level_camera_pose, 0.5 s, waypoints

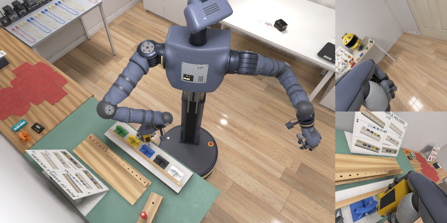R -165 1238 626, -9 100 0, -100 -9 -4, 34, tips 2 19 122, 24 65 125, 6 70 127, -13 69 122, -28 87 110. L 623 1101 496, 0 100 0, -53 0 85, 0, tips 21 -44 80, 18 -47 124, 6 -44 74, -10 -40 66, -22 -38 60. Base. Camera 1444, -3 84 55, 100 3 0
R459810407491600500400491496034t500500500i500500500m500500500r500500500l500500500 L656775374500600500447500585000t500500500i500500500m500500500r500500500l500500500 B500500500

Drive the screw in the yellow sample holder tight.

R456803413496600503402495518019t506542485i497478491m499482494r501493498 Lt501500500i499498501r500501500
